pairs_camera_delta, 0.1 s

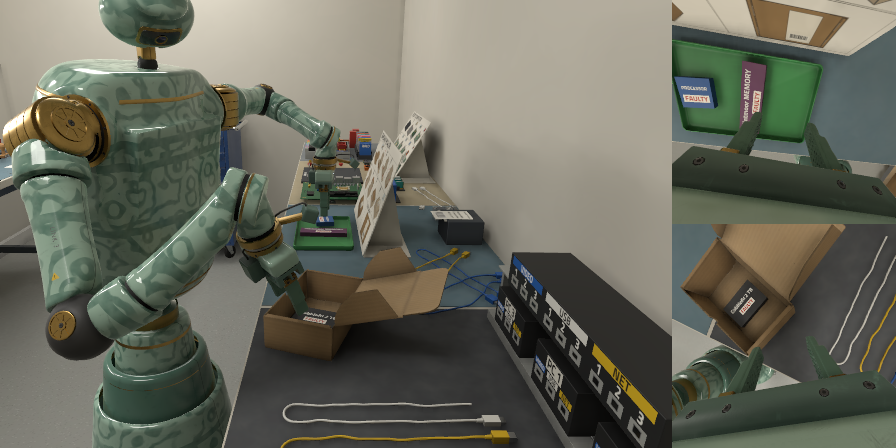R -79 124 812, 27 78 57, 60 33 -73, 60. L -32 -44 1400, -1 95 32, -6 32 -95, 60. Base. Camera 1340, 2 -94 -34

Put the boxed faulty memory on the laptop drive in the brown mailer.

R: position x=+0 y=+0 z=+0 rotation rx=-0.1 ry=+0.0 rz=+0.0 | L: position x=-5 y=+9 z=+46 rotation rx=+0.7 ry=-1.9 rz=-0.5 | base forward=+0 left=+0 turn_left=+0.0
